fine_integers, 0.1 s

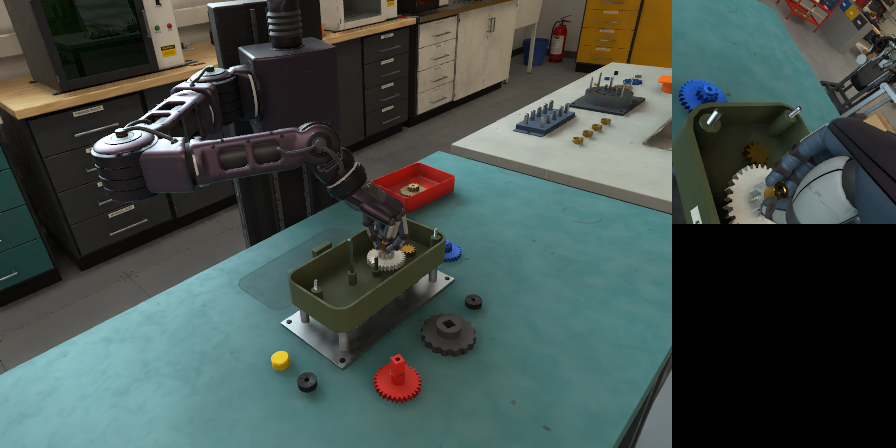R 440 17 90, 0 0 -100, 55 83 0, 6, tips 13 31 104, 20 50 106, 5 48 105, -8 36 47, -18 35 43. Camera 1030 -274 518, -81 29 -51, 37 93 -6
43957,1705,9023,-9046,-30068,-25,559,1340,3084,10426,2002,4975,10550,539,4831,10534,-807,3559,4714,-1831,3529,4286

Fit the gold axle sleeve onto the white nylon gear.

43994,1677,9082,-9040,-30065,-24,0,1341,3184,10426,2002,4875,10550,539,4731,10534,-815,3578,4711,-1805,3530,4279
